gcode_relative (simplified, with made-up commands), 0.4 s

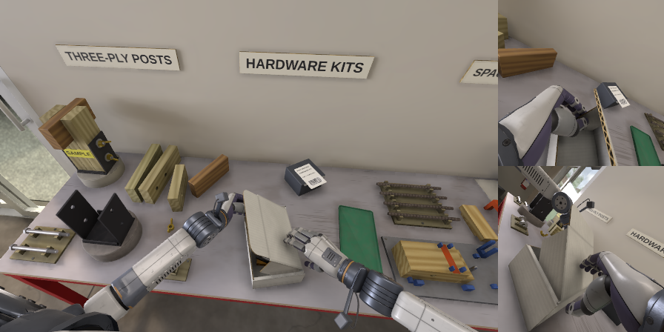R 441 -30 105, 33 47 -82, 32 76 57, 78, tips 15 1 125, 20 94 126, 4 95 125, -12 95 122, -27 92 108. L 547 132 120, 42 -78 -46, -82 -54 17, 0, tips 16 -40 124, 22 -52 125, 5 -53 125, -12 -46 121, -27 -50 110. Base. Head 17 46. Camera 127 24 759, 67 21 -72, 30 -96 0

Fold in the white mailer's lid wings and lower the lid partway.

T1 G91 G1 X6.2 Y3.1 Z-6.2 A7.8 B-6.2 C4.4 S79.9
T1 M100 (thumb) -0.1 1.8 -0.6
T1 M100 (middle) 0.0 -1.1 0.0
T1 M100 (ring) 0.0 -1.3 0.0
